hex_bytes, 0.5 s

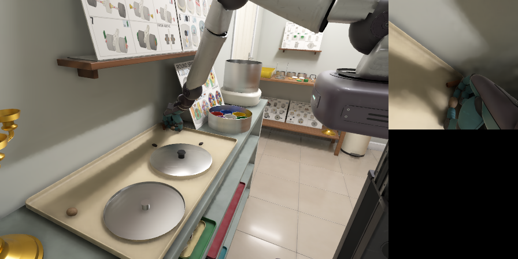R -76 400 903, 10 99 14, -79 0 61, 11, tips 17 27 107, 18 64 107, 7 43 74, -10 40 66, -21 39 59. Base. Camera 400, 2 40 92, 100 -4 0

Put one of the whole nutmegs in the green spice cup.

7ED7AE753802802819EEA7FE8397F780C7C57FA8018017BA8017FD7BF80680E7CA800800800
